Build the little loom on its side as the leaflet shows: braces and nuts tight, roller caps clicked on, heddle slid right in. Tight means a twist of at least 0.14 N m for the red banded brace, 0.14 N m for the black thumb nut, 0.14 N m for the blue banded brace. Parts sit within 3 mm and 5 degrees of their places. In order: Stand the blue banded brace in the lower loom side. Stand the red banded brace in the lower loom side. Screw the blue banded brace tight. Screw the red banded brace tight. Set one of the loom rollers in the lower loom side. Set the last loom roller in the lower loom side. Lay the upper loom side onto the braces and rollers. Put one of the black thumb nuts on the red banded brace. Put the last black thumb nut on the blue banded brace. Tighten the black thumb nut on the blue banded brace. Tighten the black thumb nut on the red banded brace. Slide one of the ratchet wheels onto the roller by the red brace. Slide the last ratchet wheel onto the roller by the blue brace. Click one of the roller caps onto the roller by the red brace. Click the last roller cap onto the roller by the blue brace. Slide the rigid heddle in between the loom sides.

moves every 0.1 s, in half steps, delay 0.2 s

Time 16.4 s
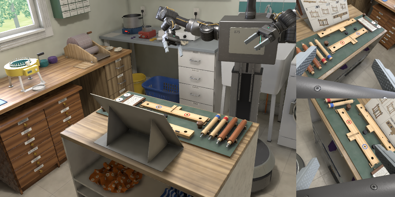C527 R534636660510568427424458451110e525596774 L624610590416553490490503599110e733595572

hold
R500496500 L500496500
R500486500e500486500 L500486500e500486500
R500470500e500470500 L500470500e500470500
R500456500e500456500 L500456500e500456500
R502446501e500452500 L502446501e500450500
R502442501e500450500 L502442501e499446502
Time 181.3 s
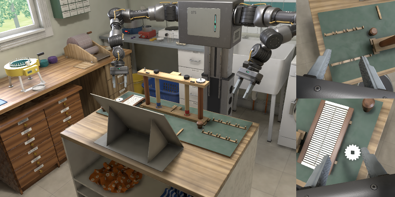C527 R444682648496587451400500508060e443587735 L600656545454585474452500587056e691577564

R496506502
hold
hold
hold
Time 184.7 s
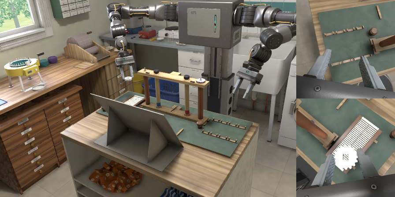C527 R462659638515587453405500469044e442577728 L600656545454585474452500587056e691577564

R563404467501464498500
R562408468500464500500
R555432471500470500500
R544466473500480500500
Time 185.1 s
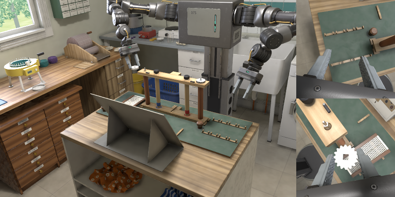C527 R475640632526587458415500447044e443567721 L600656545454585474452500587056e691577564

R528492478501490498500
R514502488
hold
hold
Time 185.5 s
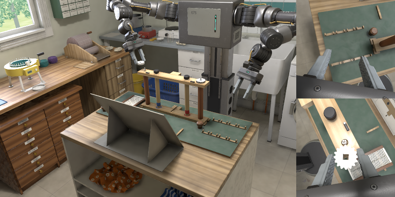C527 R483634627531587462423500437044e445561713 L601656545454585474452500587056e691577564

hold
hold
hold
R508500489499504502500
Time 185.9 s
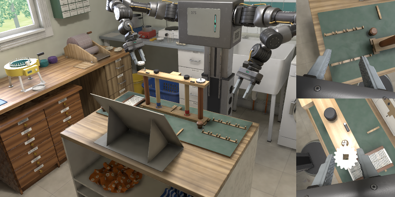C527 R483634627532587462423500437044e445561713 L600656545454585474452500587056e691577564

R518500478499510502500e505490476
R524500473500514500500
R524500473500514500500
R520506480500510500500
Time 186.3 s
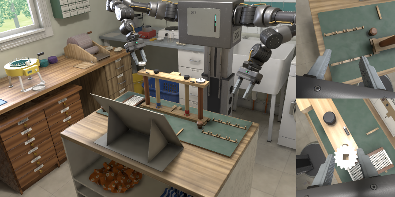C527 R485634624530587460420500440044e445561711 L600656545454585474452500587056e691577564

R513510485499506502500
R505516494
R501520498500502500500
R499522502
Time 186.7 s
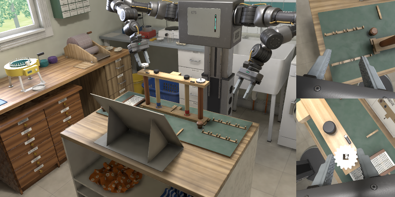C527 R488635620527587458416499445044e446560705 L600656545454585474452500587056e691577564

R500520500
R500518500
R500516500
R500510500
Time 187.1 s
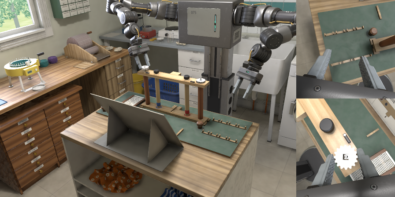C527 R488640620526587458416500446044e446563704 L600656545454585474452500587056e691577564

hold
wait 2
R500504500
R500508500
R500510500
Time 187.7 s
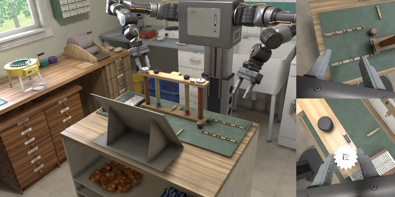C527 R488641620526587458416499446044e446564704 L600656545454585474452500587056e691577564

R500508500
hold
R500502500500500500516
hold
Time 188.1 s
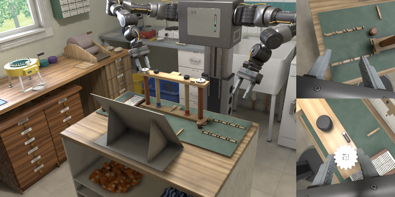C527 R488643620527587458416500446044e446565703 L600656545454585474452500587056e691577564

hold
hold
R499498502 L497500500499500502492
R498486506 L488508503500504503500
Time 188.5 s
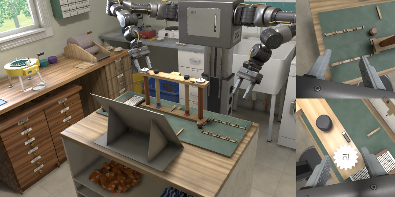C527 R488643620527587458416500446060e445565703 L600656545454585474452500587056e691577564

R494470508500500500488 L474518506499510504500
R479454509500504500500 L449536510499522509500
R460452508498510499500e501472536 L429550513497530510500
R433470504498520499500 L414560517498536513500
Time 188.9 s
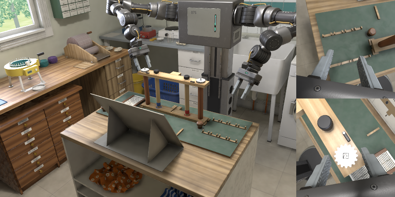C527 R488641621526587458416499446060e445564705 L598657546452584476454500589048e690578563

R412496498497528500500 L408562518497540515500e433534466
R402526496497534500500 L406566518495540516500
R406548494496536499500 L407564516495540516500
R410566494496538499500 L410562519498538516500
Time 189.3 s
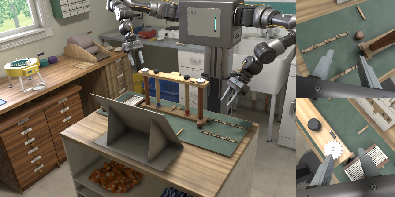C527 R476635622521586454410499456048e445561712 L583668548441580487476498597048e679584557

R415578495497538500500 L416558518498536516500
R417584495497538500500 L435544515498528513500
R419586496497538500500e494546498 L459530510497520508500
R418586497496538499500 L479514505
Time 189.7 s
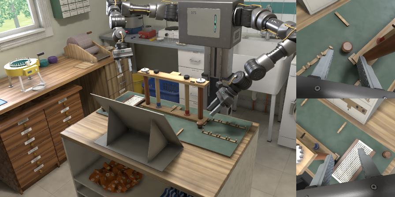C527 R458646620510585449402499479048e443570715 L565681552432573502501499600048e664593553

R419584496494536501500
R421584497496536502500
R419584496496538502500
R422582495497536500500
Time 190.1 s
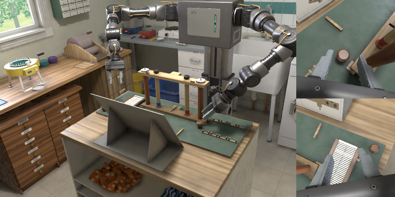C527 R442663619497584446400500504048e442580714 L559685553430571507510500600048e658597552

R429574496496534499500
R445556497497526500500
R467536498497516500500
R484516498499508502500
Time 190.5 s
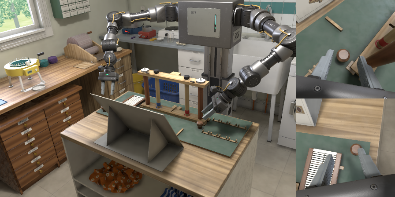C527 R427679619484583447404500528048e443590710 L559685553430571507510500600048e658597552

hold
R500500500
hold
hold
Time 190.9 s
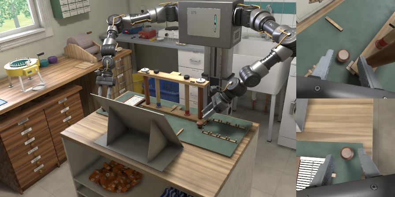C527 R422684618480583447407500535048e443593708 L559685553430571507510500600048e658597552

R499524494 L490520500
R498546489e507526473 L483542500502502501500
R498560486e511534468 L477554501
R495554484e511532471 L477550498
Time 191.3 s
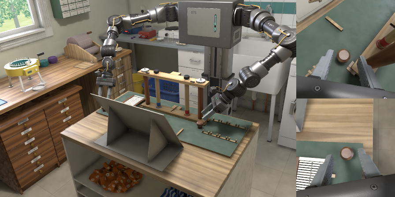C527 R422686618480583448407500535048e443594708 L558687553430571507510500599048e657597552

R496548485e512530474 L480544500
R497538490 L486536502
R498522496 L493520503
hold
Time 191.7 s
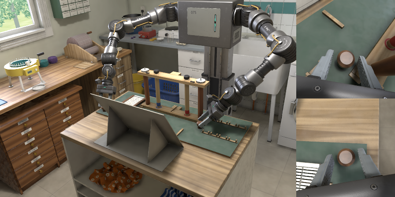C527 R421697615480583448406500535048e445601701 L554697553430571508511499599048e651604552

L500500500
hold
R500500500498500499460 L500500500500500500460
R500500500498500499460 L500500500500500500460
R500500500500500500460 L500500500500500500460
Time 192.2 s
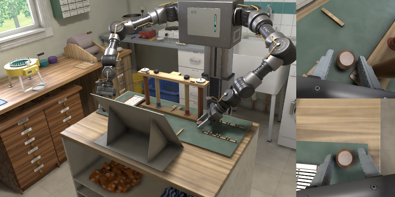C527 R421699615480583447406500535048e446603700 L553698553429570508511500599048e649607552

R500500500500500500466 L500500500500500500462
hold
hold
R500494503 L504492501
R503484507 L507482500
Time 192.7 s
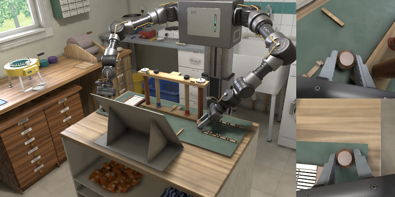C527 R421699614480582447406500535032e446603700 L553698553429570508511499599032e649607552

R507464510 L518462496
R516442512 L530444489
R528424513500498500500 L544428480e554440497
R546418511500494500500 L554422473500500500500
